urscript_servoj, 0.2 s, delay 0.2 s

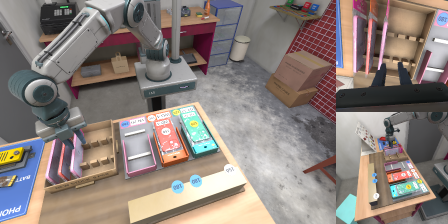R joints 27 41 -19 71 13 70 116, 543 -379 148, 0 1 -100, -30 96 1, 26. Torso joints 516. Base. Camera 899 -163 595, -67 18 -73, 26 96 -1
servoj([0.4784, 0.7214, -0.3289, 1.2374, 0.2349, 1.2237, 2.0295])
rq_move(195)
set_torso([0.516])
set_base([0.000, 0.000, 0.0000])

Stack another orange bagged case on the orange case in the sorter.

servoj([0.5720, 0.8982, -0.3790, 0.9447, 0.3072, 1.3455, 2.2224])
set_base([0.000, 0.000, -0.0003])
